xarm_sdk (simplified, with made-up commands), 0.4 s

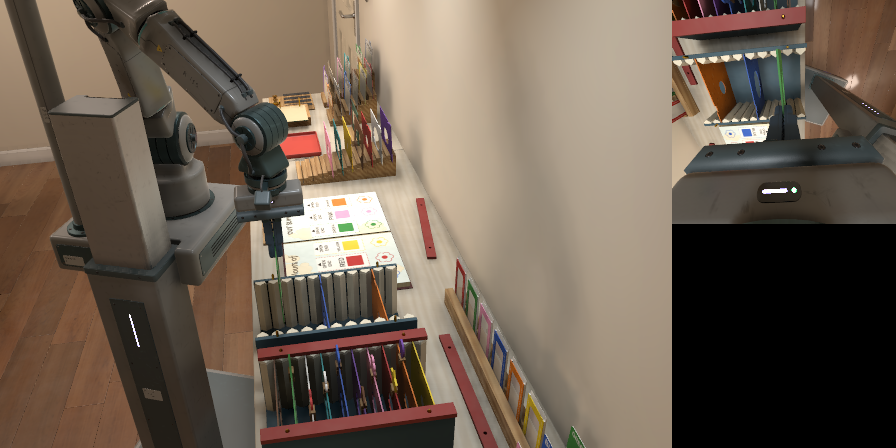R -217 -348 253, 0 -1 -100, -38 92 -1, 1. Base. Camera -1055 -713 847, 82 25 -52, 26 -96 -5
arm.set_servo_cartesian([-216.9, -347.7, 252.8, -179.7, -0.2, -157.4])
arm.set_gripper_position(9)
base.move(0.0, 0.0, 0.0)

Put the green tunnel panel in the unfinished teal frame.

arm.set_servo_cartesian([-215.5, -347.6, 218.8, -179.7, -0.2, -157.4])
arm.set_gripper_position(0)
